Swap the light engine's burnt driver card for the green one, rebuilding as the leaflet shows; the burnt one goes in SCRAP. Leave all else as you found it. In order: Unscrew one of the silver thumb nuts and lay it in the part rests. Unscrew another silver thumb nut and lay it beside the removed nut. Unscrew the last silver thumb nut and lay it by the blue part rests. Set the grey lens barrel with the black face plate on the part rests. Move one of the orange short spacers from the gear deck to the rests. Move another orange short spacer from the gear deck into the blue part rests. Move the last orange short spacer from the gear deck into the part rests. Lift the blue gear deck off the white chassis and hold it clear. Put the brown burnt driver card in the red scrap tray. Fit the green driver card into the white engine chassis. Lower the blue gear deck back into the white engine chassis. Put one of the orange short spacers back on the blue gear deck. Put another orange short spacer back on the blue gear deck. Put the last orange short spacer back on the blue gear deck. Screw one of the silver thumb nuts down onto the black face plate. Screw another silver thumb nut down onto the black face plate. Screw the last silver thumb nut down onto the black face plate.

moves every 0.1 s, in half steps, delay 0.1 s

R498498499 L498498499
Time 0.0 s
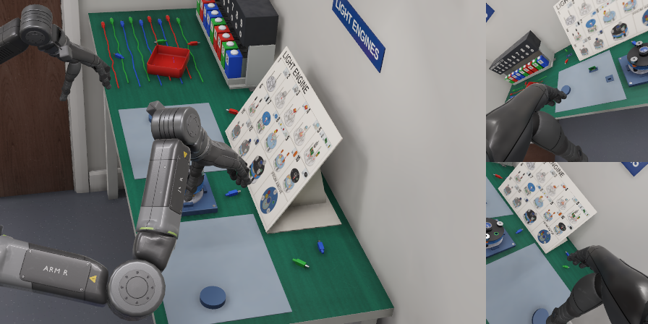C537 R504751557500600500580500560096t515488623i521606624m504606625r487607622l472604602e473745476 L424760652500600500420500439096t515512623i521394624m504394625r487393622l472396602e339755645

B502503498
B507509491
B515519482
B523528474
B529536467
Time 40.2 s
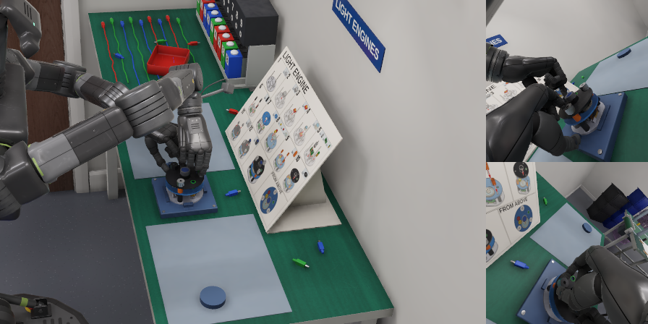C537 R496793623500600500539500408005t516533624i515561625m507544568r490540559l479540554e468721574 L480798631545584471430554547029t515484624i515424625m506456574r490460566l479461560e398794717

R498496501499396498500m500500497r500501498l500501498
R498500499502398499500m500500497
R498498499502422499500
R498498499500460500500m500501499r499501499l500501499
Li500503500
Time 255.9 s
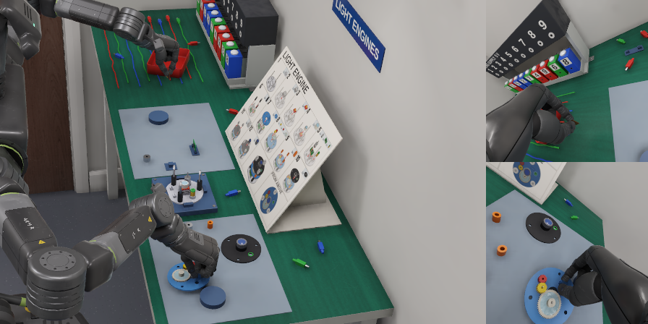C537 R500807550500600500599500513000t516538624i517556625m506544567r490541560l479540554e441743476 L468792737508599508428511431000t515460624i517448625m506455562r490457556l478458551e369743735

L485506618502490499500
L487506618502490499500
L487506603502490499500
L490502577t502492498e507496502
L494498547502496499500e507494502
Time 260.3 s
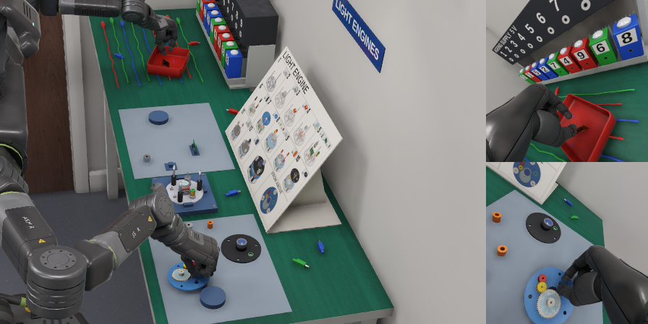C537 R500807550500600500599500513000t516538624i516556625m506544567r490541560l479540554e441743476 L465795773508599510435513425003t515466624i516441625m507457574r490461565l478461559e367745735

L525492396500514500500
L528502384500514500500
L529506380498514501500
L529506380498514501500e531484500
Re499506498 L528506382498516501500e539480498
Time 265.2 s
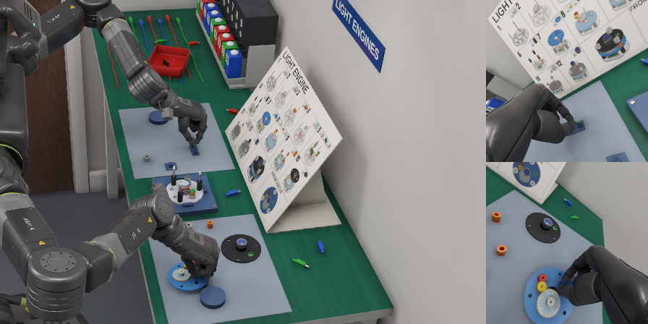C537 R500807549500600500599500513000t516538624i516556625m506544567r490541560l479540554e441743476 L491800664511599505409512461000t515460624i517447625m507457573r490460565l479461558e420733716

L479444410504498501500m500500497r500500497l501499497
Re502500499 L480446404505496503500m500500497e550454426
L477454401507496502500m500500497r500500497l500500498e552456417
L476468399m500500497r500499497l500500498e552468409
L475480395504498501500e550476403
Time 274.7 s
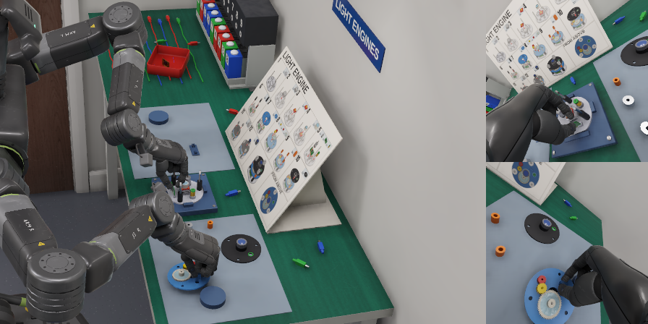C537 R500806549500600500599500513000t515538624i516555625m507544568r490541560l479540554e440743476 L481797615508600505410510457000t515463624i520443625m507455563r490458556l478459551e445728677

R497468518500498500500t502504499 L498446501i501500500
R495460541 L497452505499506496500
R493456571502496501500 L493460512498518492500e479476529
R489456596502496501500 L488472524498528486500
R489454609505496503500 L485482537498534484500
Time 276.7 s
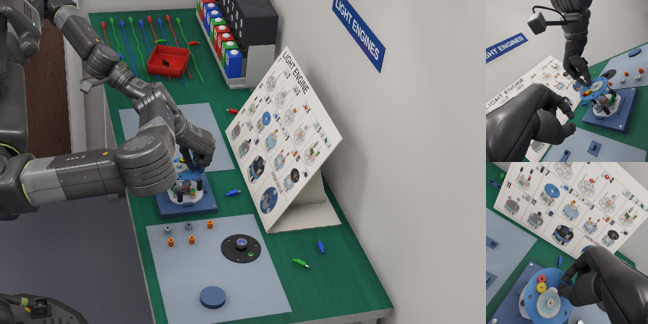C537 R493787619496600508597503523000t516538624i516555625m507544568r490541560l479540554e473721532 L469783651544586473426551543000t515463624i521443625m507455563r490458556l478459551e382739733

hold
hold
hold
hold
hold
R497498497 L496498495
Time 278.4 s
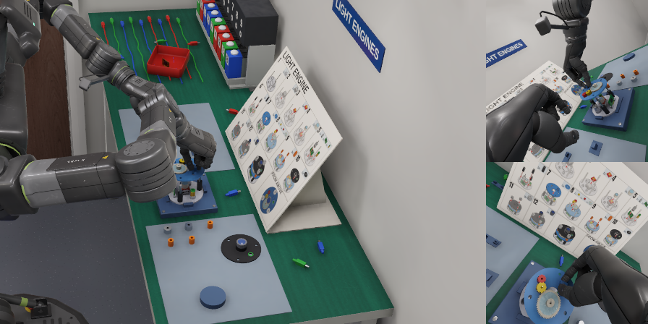C537 R493787619493599510597505525000t516538624i516555625m507544568r490541560l479540554e473723529 L468783652544585470429553547023t515479625i516427625m507456574r490460566l479461559e378740734

R499502498503496503500
Lm500500501
R499498498
hold
hold
R499500496
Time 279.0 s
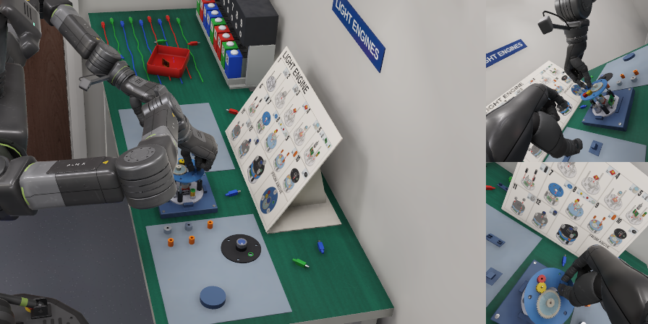C537 R493788619490599512596507528000t516538624i516555625m507544568r490541560l479540554e473724527 L468783652544585470429553547040t515491624i515416625m507456575r491460566l479461559e378740734

R499502496
R498506499
R498508499
R498510499
R499510498
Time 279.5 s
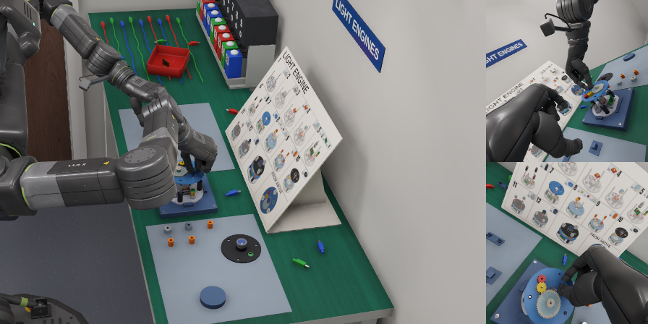C537 R493790619490599512596507528000t516538624i516555625m507544568r490541560l479540554e473725527 L468783652544585470429553547040t515491624i515416625m507456575r491460566l479461559e378740734

hold
hold
hold
hold
L509504479
L520512459
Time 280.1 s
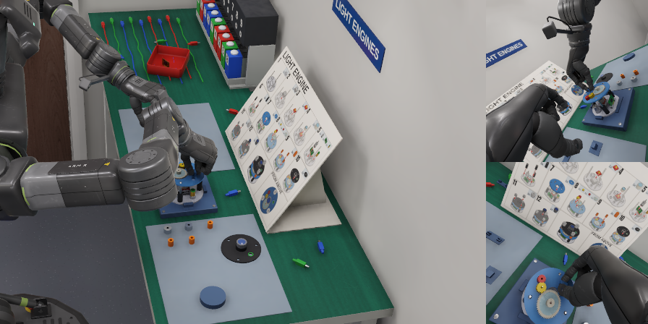C537 R493791619490599512596507528000t516538624i516555625m507544568r490541560l479540554e474726527 L468783651544585470429553547040t515491624i515416625m507456575r491460566l479461559e378740734

L535524430
L542528418e616520470
L533530433e595524469
L518528460
L504520484
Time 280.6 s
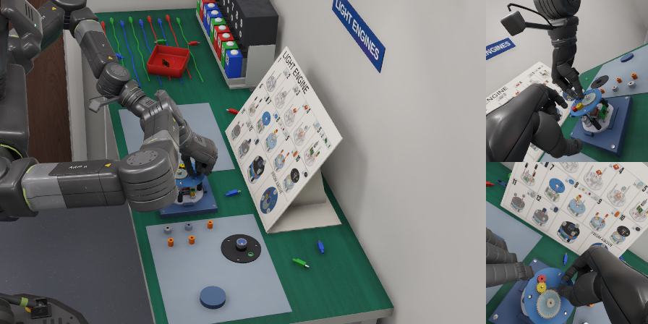C537 R494791619489599512596507528000t516538624i516555625m507544568r490541560l479540554e474726527 L477790636544585470429553547040t515491624i515416625m507456575r491460566l479461559e399744729

hold
R498498499
hold
hold
hold
hold
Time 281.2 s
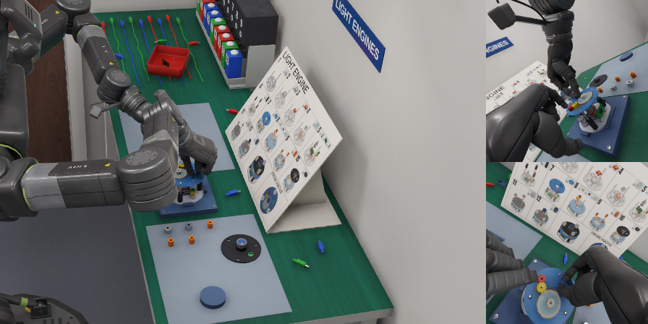C537 R494791619490599512596507528000t516538624i516555625m507544568r490541560l479540554e474726527 L477792635544585470429553547040t515491624i515416625m507456575r491460566l479461559e402747729

L498498501
hold
L498498501
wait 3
L499508498
L499516496502498499500
L501520496
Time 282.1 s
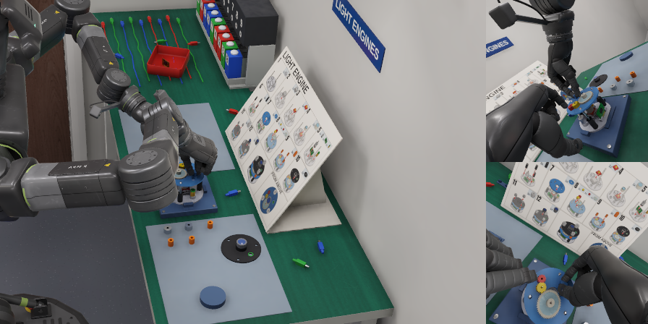C537 R493791619490599512596507528000t516538624i516555625m507544568r490541560l479540554e474726527 L477792635544585470429553547040t515491624i515416625m507456575r491460566l479461559e402747729

L503514495
L503508495
L503500495
L503498495
L503498495
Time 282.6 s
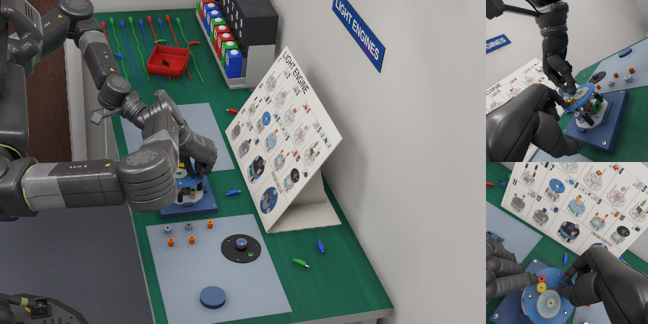C537 R494791619490599512596507528000t516538624i516555625m507544568r490541560l479540554e474726527 L478796635545585471429553546040t515491624i515416625m507456575r491460566l479461559e404750728

hold
hold
L498492501
L497484503
L502478508
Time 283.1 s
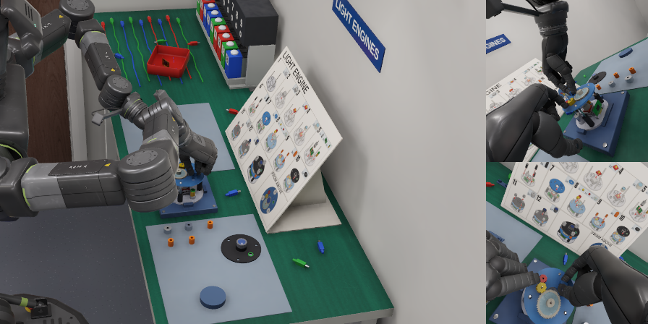C537 R494791619490599512596507528000t516538624i516555625m507544568r490541560l479540554e474726527 L478795634545585471429553546040t515491624i515416625m507456575r491460566l479461559e404750728

L510476512
L519482517
L522488519
L514494513
L506496507500500500500
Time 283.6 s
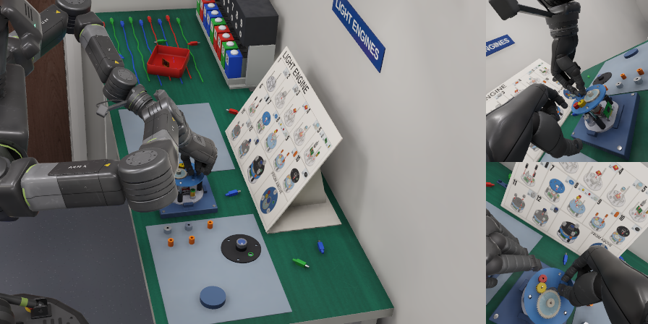C537 R493791619490599512596507528000t516538624i516555625m507544568r490541560l479540554e474726527 L481792638545585471429553546040t515491624i515416625m507456575r491460566l479461559e402746728

hold
hold
hold
L489500489
L478504481
L473510476
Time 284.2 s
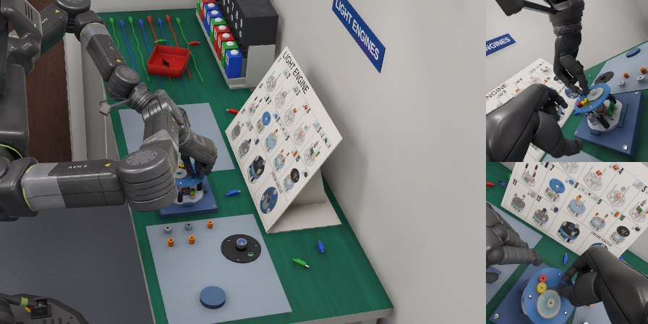C537 R493791619490599512596507528000t516538624i516555625m507544568r490541560l479540554e474726527 L482791638545585471429553546040t515491624i515416625m507456575r491460566l479461559e402746729

L479512483e506508498
L488516487e509510495
L496516493
L501512496
L503504497
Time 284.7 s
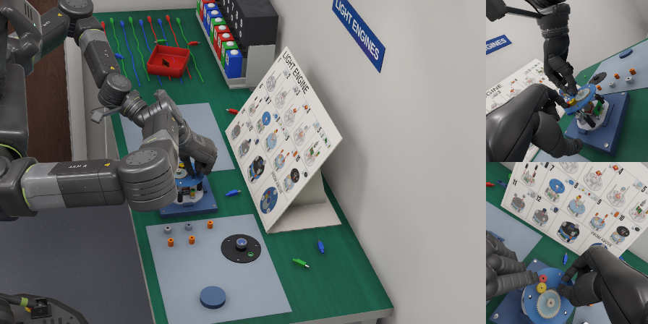C537 R493791619490599512596507528000t516538624i516555625m507544568r490541560l479540554e474726527 L478795635544585471429553546040t515491624i515416625m507456575r491460566l479461559e404749728

L505498495
L504498493
hold
L499496498
Rt500504499 L496490501
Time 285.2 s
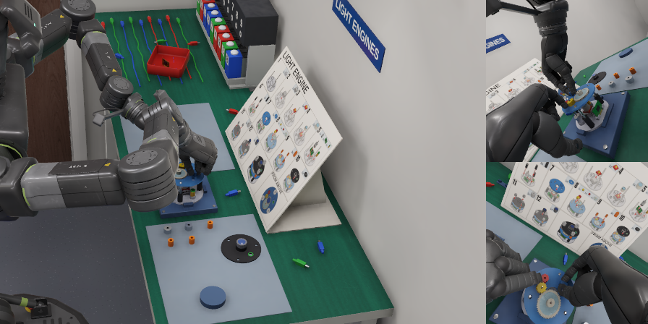C537 R494791619490599512596507528000t516538624i516555625m507544568r490541560l479540554e474726527 L479796634544585471429553546040t515491624i515416625m507456575r491460566l479461559e405750727

L495484504
L500480508
L508476514
L517482518
L520488519
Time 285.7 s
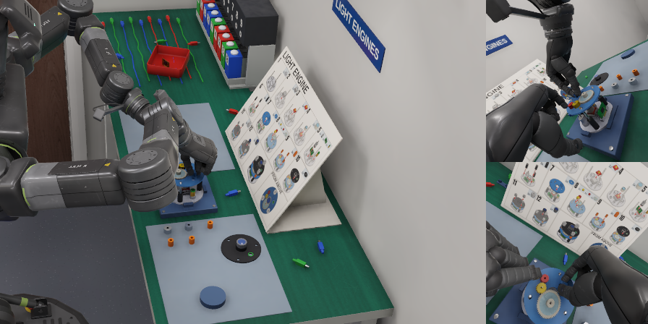C537 R493791619490599512596507528000t516538624i516555625m507544568r490541560l479540554e474726527 L480793636544585471429553546040t515491624i515416625m507456575r491460566l479461559e403747728

L514496513
L504496505
hold
hold
hold
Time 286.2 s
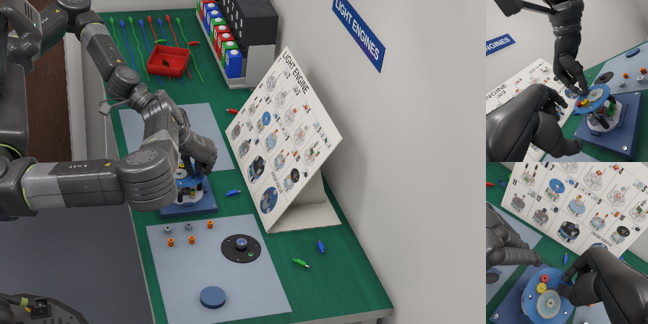C537 R493791619490599512596507528000t516538624i516555625m507544568r490541560l479540554e474726527 L482791638544585471429553546040t515491624i515416625m507456575r491460566l479461559e402746728

R498500499 L494498508499494504500
R499504498 L490496517500486508500
R498506499 L483492530499474513500
R498506499 L480490539500468516500
R498506499 L477490546501464518500e477472506
R499506498 L477490546501462518500e481468505
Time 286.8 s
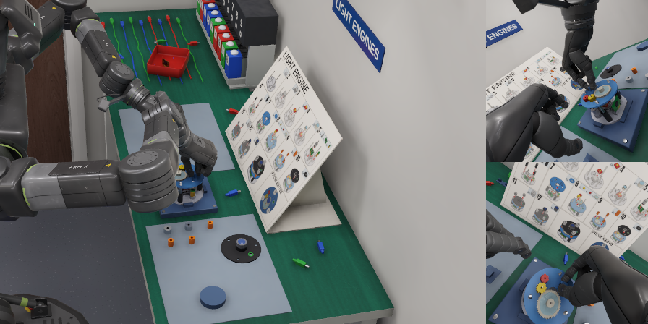C537 R493792619490599512596507528000t516538624i516555625m507544568r490541560l479540554e474727528 L480791644541588477419547534040t515491624i515416625m507456575r491460566l479461559e399743730

R499506498 L475490546501462518500
R499506498 L475490546501462520500
L478488548501464520500
L479490545501464518500
R498498499 L477490546501462518500
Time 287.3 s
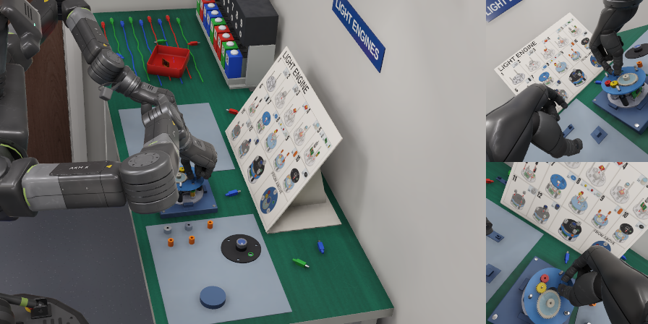C537 R494794619490599512596507528000t516538624i516555625m507544568r490541560l479540554e474728528 L474789657531594489405532506040t515491624i515416625m507456575r491460566l479461559e394737730

L477490546499462519500
L478490548500462521500
L480492547501464520500e495478497
L480490547501462520500e497476497
L480490547501462518500e497482497
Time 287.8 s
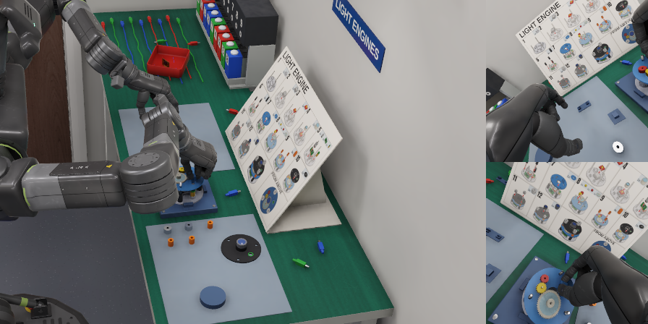C537 R493794619490599512596507528000t516538624i516555625m507544568r490541560l479540554e474728528 L468787669517598497405516475040t515491624i515416625m507456575r491460566l479461559e392734730

Re499494504 L479492545501464518500e499486496
L479490545501466518500
L483490536500472515500
L487494527501478512500
L493496512
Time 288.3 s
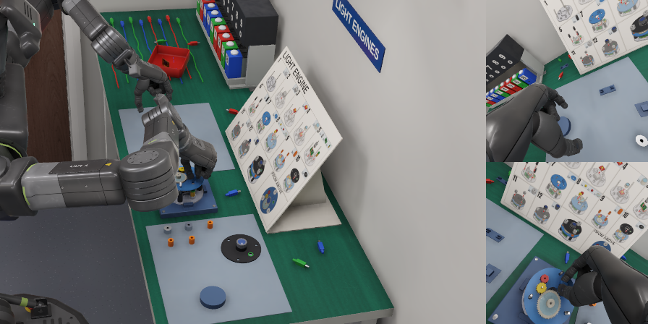C537 R493794619490599512596507528000t516538624i516555625m507544568r490541560l479540554e474727528 L462786681503600499415502447040t515491624i515416625m507456575r491460566l479461559e390730730

hold
hold
L498498499500500500500
hold
R499500498
R498506499501502502500
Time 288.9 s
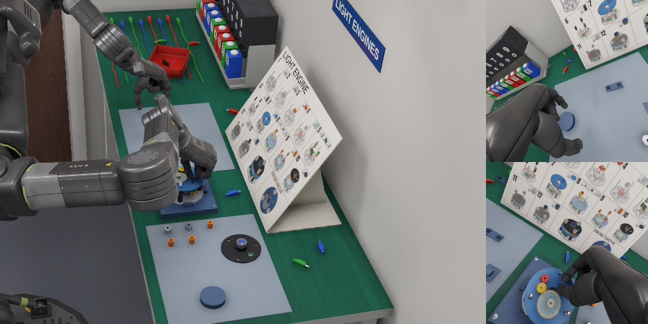C537 R493794619490599512596507528000t516538624i516555625m507544568r490541560l479540554e474727528 L461785683500600500418500443040t515491624i515416625m507456575r491460566l479461559e390730730

R498508499
R499506498
R499502498
R499500498
hold
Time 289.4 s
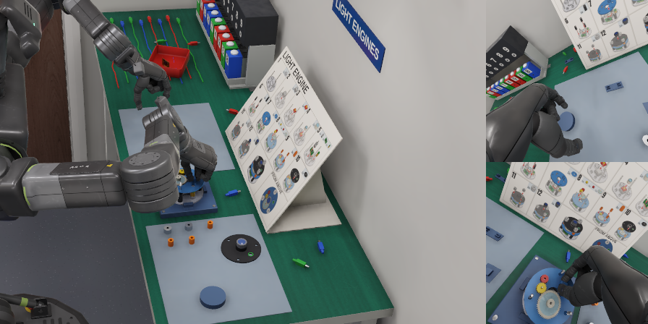C537 R494796619489599512596507527000t516538624i516555625m507544568r490541560l479540554e474728528 L462785683500600500418500443040t515491624i515416625m507456575r491460566l479461559e390730730

hold
R498502499
R498506499
R498510499
R499508498
R499504498
hold
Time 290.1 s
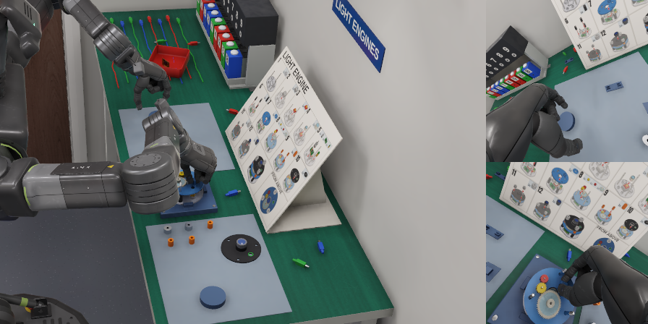C537 R493798619489599512596508527000t516538624i516555625m507544568r490541560l479540554e475729529 L462785683500600500418500443040t515491624i515416625m507456575r491460566l479461559e390730730

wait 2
Ri500497500
Rt500502500i500499500
Rt500499500i500501500
Rt500499500
Rt500498500i500502500
Rt500498500i499503500
Rt500495500i499506500
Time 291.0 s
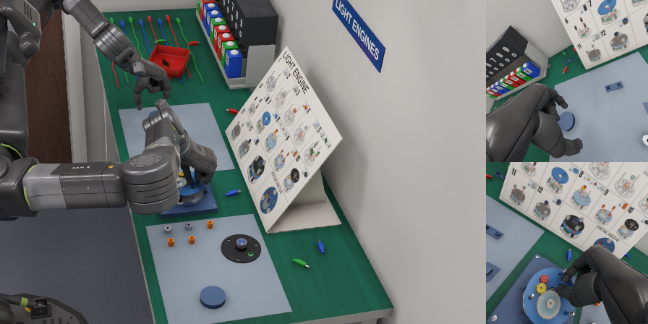C537 R494798619489599512596507527000t515536625i516556625m507544568r490541560l479540554e475729529 L462785683500600500418500443040t515491624i515416625m507456575r491460566l479461559e390730730

Rt500494500i499510500m500500502r500500502l500500502
Ri499511500r500500503
Rt500496500i499510501m500500502r500501503
Rt500496500i499507501m500500502r500500502l500500502
R498486499t500496500i499505501m500500502r500500502
